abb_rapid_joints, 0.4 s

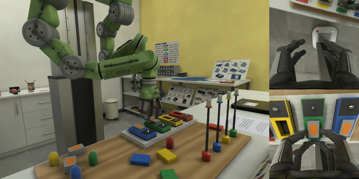R joints -42 -17 47 70 137 123 -79, 357 51 812, 0 0 -100, -21 -98 0, 26, tips 18 -22 146, 18 20 146, -18 6 146, -18 -6 146. L joints -8 -67 53 123 54 -140 149, 221 180 916, 0 0 -100, -4 -100 0, 49, tips 18 33 147, 18 -32 147, -18 -32 147, -18 32 147. Torso joints 754. Base. Camera 717 -518 1057, -61 78 -17, 79 61 -3
T_ROB_R: MoveAbsJ [-41.9,-17.3,46.6,70.0,137.2,123.1,-78.6], vmax, fine, tool0;
T_ROB_R: g_MoveTo 25.5;
T_ROB_R: Set_thumb [18.3,-21.6,146.4];
T_ROB_R: Set_index [18.4,19.9,146.3];
T_ROB_R: Set_middle [-18.4,6.0,145.8];
T_ROB_R: Set_ring [-18.4,-5.9,145.6];
T_ROB_L: MoveAbsJ [-7.6,-66.9,53.3,122.8,53.8,-140.1,149.4], vmax, fine, tool0;
T_ROB_L: g_MoveTo 49.3;
T_ROB_L: Set_thumb [18.4,32.8,146.5];
T_ROB_L: Set_index [18.4,-32.5,146.6];
T_ROB_L: Set_middle [-18.4,-32.5,146.6];
T_ROB_L: Set_ring [-18.4,32.5,146.6];
Set_torso [753.6];
Set_base [0.0,0.0,0.0];

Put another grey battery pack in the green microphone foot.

T_ROB_R: MoveAbsJ [-41.8,-18.2,48.9,70.4,135.5,126.1,-80.5], vmax, fine, tool0;
T_ROB_R: g_MoveTo 33.5;
T_ROB_R: Set_thumb [18.3,-25.8,146.2];
T_ROB_R: Set_index [18.4,25.6,146.6];
T_ROB_R: Set_middle [-18.4,10.2,145.8];
T_ROB_R: Set_ring [-18.4,-10.2,145.6];
T_ROB_L: g_MoveTo 49.6;
T_ROB_L: Set_thumb [18.4,33.2,147.0];
T_ROB_L: Set_index [18.4,-32.4,146.9];
T_ROB_L: Set_middle [-18.4,-32.4,146.9];
T_ROB_L: Set_ring [-18.4,32.4,146.9];
Set_base [0.1,0.1,0.0];
